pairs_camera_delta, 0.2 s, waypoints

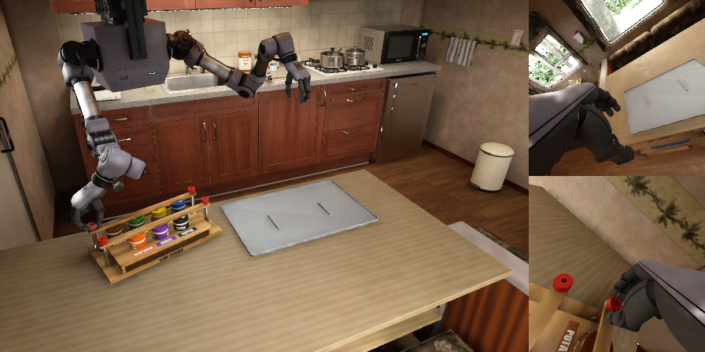R -540 153 1191, -2 88 48, -87 22 -44, 21, tips 12 26 124, 22 63 125, 5 61 125, -12 43 55, -28 40 51. L 128 -321 1552, 0 88 48, -64 -37 67, 66, tips 15 -6 125, 24 -88 125, 5 -87 126, -11 -40 66, -27 -38 59. Base. Camera 1673, 1 -88 -48

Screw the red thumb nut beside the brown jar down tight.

R: position x=+0 y=+0 z=-1 rotation rx=+0.5 ry=-4.5 rz=-2.2 thumb thumb_x=+2 thumb_y=+1 thumb_z=+0 index index_x=+0 index_y=+2 index_z=+0 middle middle_x=+0 middle_y=+0 middle_z=+0 ring ring_x=+0 ring_y=+0 ring_z=+0 little little_x=+0 little_y=-1 little_z=+1 | L: position x=+0 y=+0 z=+0 rotation rx=+0.0 ry=+0.0 rz=+0.1 thumb thumb_x=+0 thumb_y=+0 thumb_z=+0 index index_x=+0 index_y=-1 index_z=+0 middle middle_x=+0 middle_y=+0 middle_z=-1 ring ring_x=+0 ring_y=+0 ring_z=-1 little little_x=+0 little_y=+0 little_z=+0 | base forward=+0 left=+0 turn_left=+0.0
